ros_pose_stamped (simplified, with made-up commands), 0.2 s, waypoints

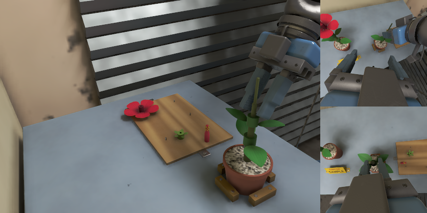R 603 -56 178, 56 -7 -83, -13 -99 0, 27. L 537 91 258, 51 -48 -72, -69 -73 0, 94. Base. Camera 959 144 411, -51 -70 -50, -78 63 -7
right_pose: {position: {x: 0.6033, y: -0.0562, z: 0.1785}, orientation: {x: 0.954, y: -0.061, z: 0.292, w: 0.019}}
right_gripper: {position: 0.0271}
left_pose: {position: {x: 0.5367, y: 0.0912, z: 0.2576}, orientation: {x: 0.861, y: -0.344, z: 0.349, w: 0.139}}
left_gripper: {position: 0.0940}
base: {forward: 0.0000, left: 0.0000, turn_left: 0.000}

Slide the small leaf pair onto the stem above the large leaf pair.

right_pose: {position: {x: 0.5747, y: -0.0686, z: 0.1916}, orientation: {x: 0.956, y: -0.070, z: 0.284, w: 0.020}}
left_pose: {position: {x: 0.5364, y: 0.0913, z: 0.2580}, orientation: {x: 0.861, y: -0.344, z: 0.350, w: 0.139}}
base: {forward: 0.0002, left: 0.0001, turn_left: 0.000}
